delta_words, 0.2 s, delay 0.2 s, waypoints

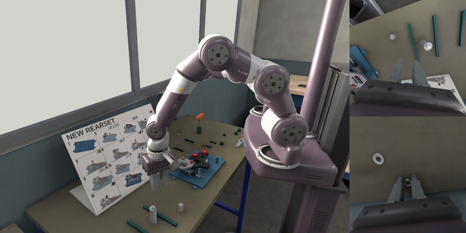R -64 610 1183, -3 100 2, -57 0 -82, 23. L -52 522 620, 0 100 0, -88 0 -48, 27. Base. Camera 623, 0 39 92, 100 0 0

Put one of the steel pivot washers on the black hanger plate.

R right 30 up 40 near 50 tipaway 0 close 23 L right 0 B500500500
